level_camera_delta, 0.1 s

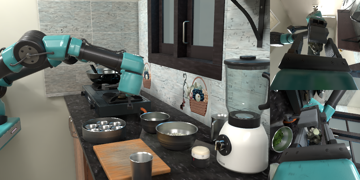R -33 226 1211, -7 19 98, -27 -95 16, 50. L -34 232 1207, 6 -19 -98, 96 -26 11, 66. Camera 465, 0 20 98, 100 2 0

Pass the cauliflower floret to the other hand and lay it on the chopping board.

R500502481498500500499 L499499519
